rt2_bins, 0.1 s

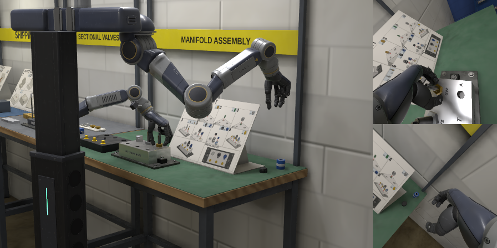R 403 -588 291, 0 0 -100, 99 -10 0, 49, tips 15 15 124, 24 79 125, 6 79 125, -10 40 66, -21 39 60. L 398 -70 85, -1 0 -100, -37 93 0, 35, tips 15 -22 124, 24 -72 125, 7 -72 125, -10 -41 65, -22 -40 59. Base. Camera -1381 -1355 571, 83 53 -18, 54 -84 0

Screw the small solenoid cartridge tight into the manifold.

0 128 128 128 128 128 128 124 128 128 128 128 128 128 128 128 128 128 128 128 128 128 128 128 127 128 128 128 168 161 128 128 128 128 128 128 128 128 128 128 128 128 128 128 128 128 128 128
